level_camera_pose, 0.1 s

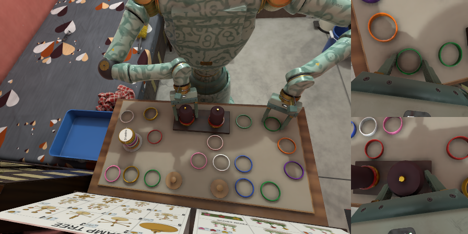R -42 733 392, 5 85 -52, -100 0 -9, 78. L 323 761 349, -22 90 -37, -86 0 51, 68. Base. Camera 785, -11 88 47, 99 12 0
R489683348505585448400500491078 L581690337478590463414500551068 B500500500

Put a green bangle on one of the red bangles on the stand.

R489679348 L580687337478590463414500551063
